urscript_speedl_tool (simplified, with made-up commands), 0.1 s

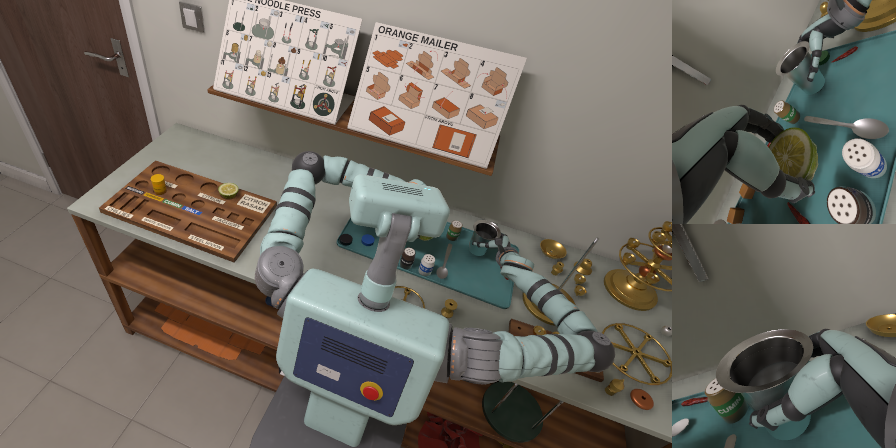R 567 976 965, -56 48 67, 77 0 64, 58, tips 13 0 105, 17 70 105, 3 70 105. L 359 919 924, 0 100 0, -79 0 -62, 52, tips 13 -6 105, 17 -71 105, 4 -70 105. Base. Camera 1056, 7 70 71, 100 -9 0

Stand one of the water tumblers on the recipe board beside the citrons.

right: speedl(in_tool([0.126, -0.072, -0.069, 0.26, 0.01, -0.14]), a=5)
right: rq_move(118)
right: set_thumb([0.000, 0.000, 0.000])
right: set_index([0.000, 0.000, 0.000])
right: set_middle([0.000, 0.000, 0.000])
left: speedl(in_tool([0.000, 0.000, 0.000, 0.00, 0.00, 0.00]), a=5)
left: rq_move(137)
left: set_thumb([0.000, 0.000, 0.000])
left: set_index([0.000, 0.000, 0.000])
left: set_middle([0.000, 0.000, 0.000])
set_base([0.000, 0.000, 0.00])
